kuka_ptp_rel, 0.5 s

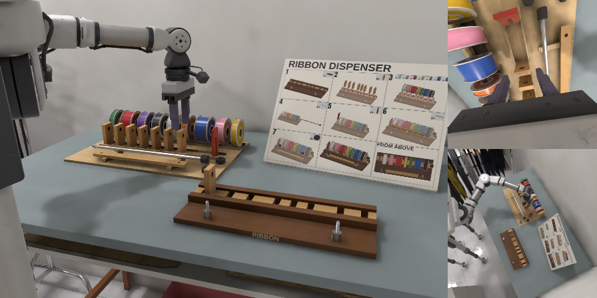R joints -55 99 97 91 81 83 47, 788 95 101, 0 0 -100, -99 -14 0, 56. Torso joints 607. Base. Camera -62 -500 383, 83 45 -33, 47 -88 -2

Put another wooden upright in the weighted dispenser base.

PTP_REL {A1 0.36, A2 -2.86, A3 2.89, A4 0.08, A5 2.88, A6 -2.89, A7 -0.47}
